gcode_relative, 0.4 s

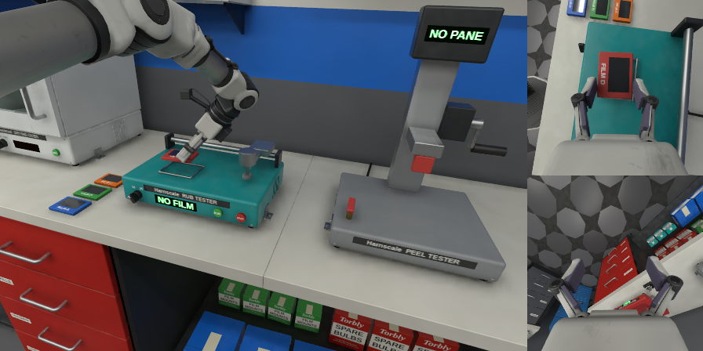R 680 -246 278, 0 0 -100, 0 100 0, 96. L 453 752 144, -50 41 -77, 64 77 -1, 59. Camera 271 15 461, 43 78 -46, 88 -47 4

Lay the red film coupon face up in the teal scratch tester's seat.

T1 G91 G1 X0.0 Y0.1 Z0.0
T2 G91 G1 X-0.4 Y7.0 Z-17.3 A-0.1 B0.1 C-3.4 S50.2
